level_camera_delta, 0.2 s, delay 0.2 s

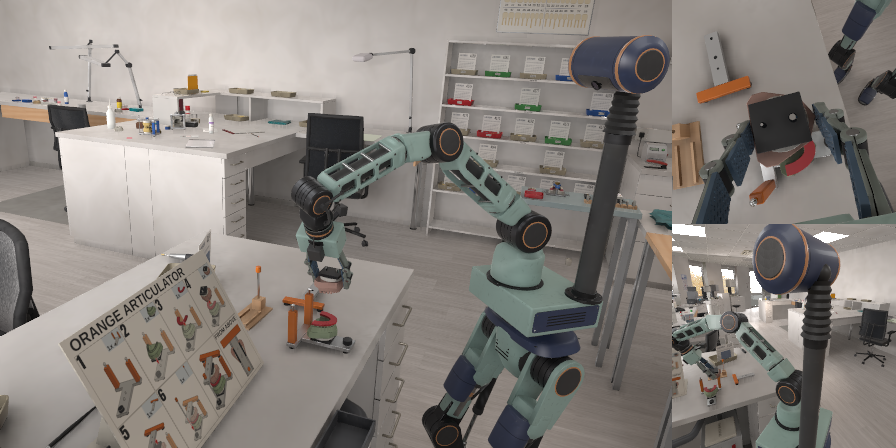R 14 530 1173, 17 86 48, 94 1 -35, 67. Base. Camera 701, 2 32 95, 100 -5 0

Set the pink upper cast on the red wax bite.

R489530474500500499491 B500500500
